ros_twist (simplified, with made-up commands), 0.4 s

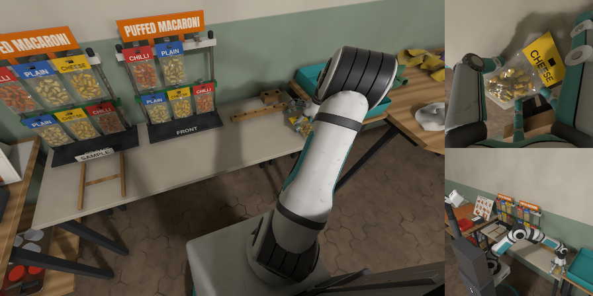R 481 -418 16, 0 -1 -100, 2 -100 1, 88, tips 0 -52 147, 111 -36 131, 30 42 147, -31 41 147, -111 -36 131. Base. Camera 12 160 680, 57 -20 -79, -33 -94 0

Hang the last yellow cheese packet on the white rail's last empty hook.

twist: {linear: {x: 0.000, y: 0.000, z: 0.000}, angular: {x: 0.00, y: 0.00, z: 0.00}}
gripper: {position: 0.070}
thumb: {thumb_x: 0.000, thumb_y: 0.006, thumb_z: -0.002}
index: {index_x: -0.014, index_y: 0.005, index_z: 0.012}
middle: {middle_x: -0.003, middle_y: -0.004, middle_z: -0.002}
ring: {ring_x: 0.002, ring_y: -0.005, ring_z: 0.000}
little: {little_x: 0.014, little_y: 0.005, little_z: 0.012}
cmd_vel: {linear: {x: 0.000, y: 0.000}, angular: {z: 0.000}}
